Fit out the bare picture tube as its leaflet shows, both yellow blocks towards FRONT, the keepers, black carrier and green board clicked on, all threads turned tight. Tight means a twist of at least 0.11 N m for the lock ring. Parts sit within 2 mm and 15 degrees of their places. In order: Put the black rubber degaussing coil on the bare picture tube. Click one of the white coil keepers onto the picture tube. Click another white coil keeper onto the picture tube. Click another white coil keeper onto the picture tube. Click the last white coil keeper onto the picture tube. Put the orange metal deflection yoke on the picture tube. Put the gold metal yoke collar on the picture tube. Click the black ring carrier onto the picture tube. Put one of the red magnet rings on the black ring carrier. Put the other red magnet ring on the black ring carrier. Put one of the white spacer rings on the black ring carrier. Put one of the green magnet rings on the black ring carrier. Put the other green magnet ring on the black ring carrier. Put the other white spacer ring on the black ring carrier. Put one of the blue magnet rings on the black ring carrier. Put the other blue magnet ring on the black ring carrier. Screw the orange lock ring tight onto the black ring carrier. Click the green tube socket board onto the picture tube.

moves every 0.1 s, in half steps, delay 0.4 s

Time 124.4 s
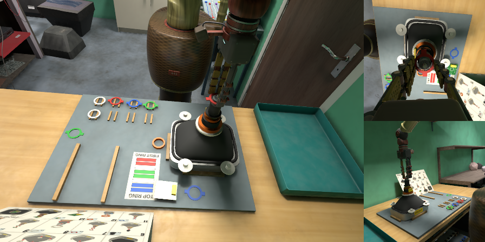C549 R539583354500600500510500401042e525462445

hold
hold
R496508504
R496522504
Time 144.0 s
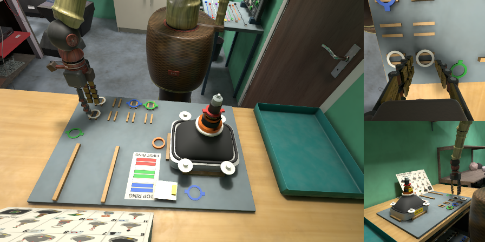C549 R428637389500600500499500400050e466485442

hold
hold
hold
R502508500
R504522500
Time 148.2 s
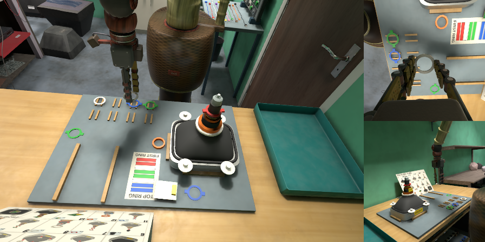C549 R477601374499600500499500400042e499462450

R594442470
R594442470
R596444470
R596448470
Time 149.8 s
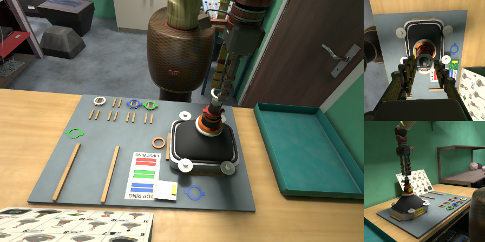C549 R540578354500600500499500400042e524461447

hold
hold
R496498502
R494496504
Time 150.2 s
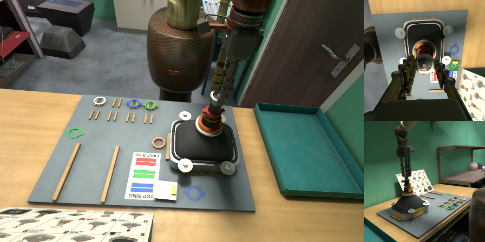C549 R540579354500600500499500400042e525461447

R494496504
hold
hold
hold
R498510502
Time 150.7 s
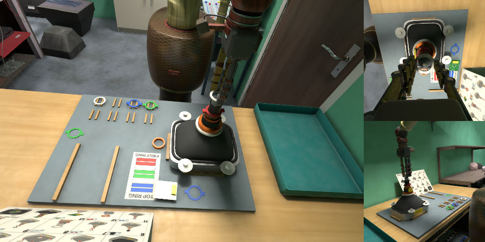C549 R539579354500600500499500400042e524461447

R498522502
R498524502
R500516502
R500512504
R498510504
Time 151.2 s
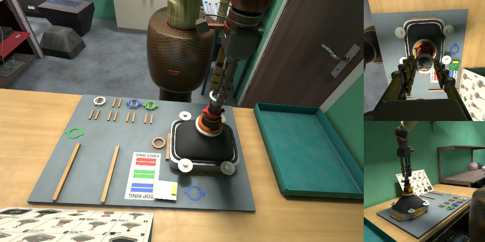C549 R539581354500600500499500400042e524462446

R498506502
hold
hold
hold
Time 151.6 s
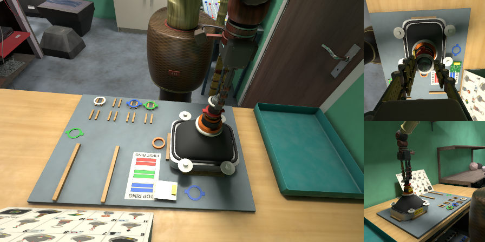C549 R540585354500600500499500400042e525463444

R496506502
R496516504
R498524504
R498522502
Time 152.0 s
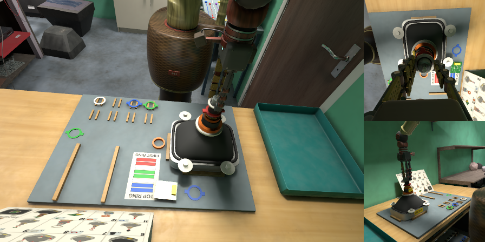C549 R540586354500600500499500400042e525463444

R498518502
R498510502500500500510
R498502504500500500508
hold
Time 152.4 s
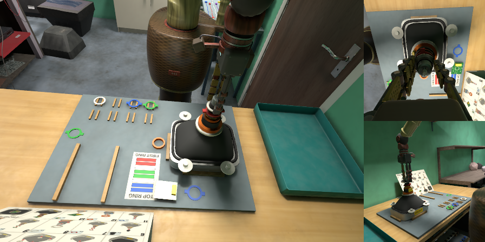C549 R539591354500600500499500400042e525465442

R498496502
hold
hold
hold
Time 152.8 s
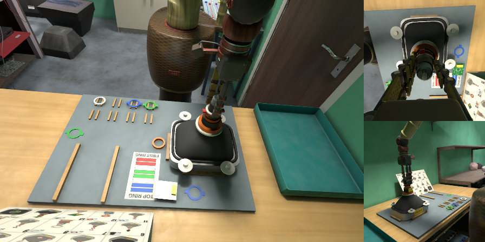C549 R539593354500600500499500400042e525466441

hold
R498482502
R498466502
R498446502
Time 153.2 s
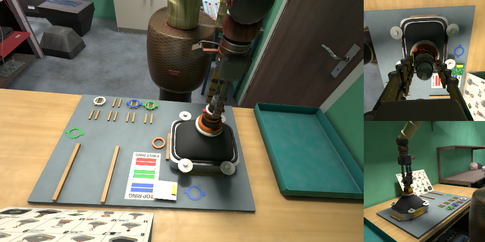C549 R539593354500600500499500400050e525466441

R498434504
R492430504
R482438503
R466456506
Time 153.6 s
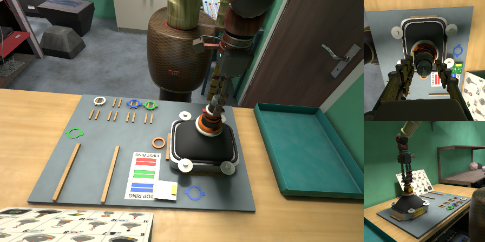C549 R539587354500600500499500400050e525464444

R451478511
R433502518
R421522525
R418542535
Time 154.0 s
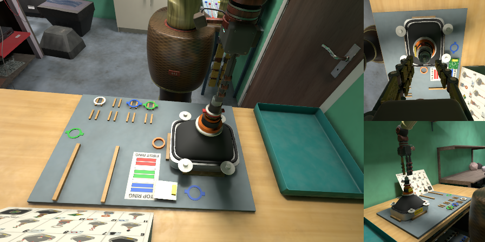C549 R536575354500600500499500400050e523459449

R418552541
R424558544
R431564548
R435566552
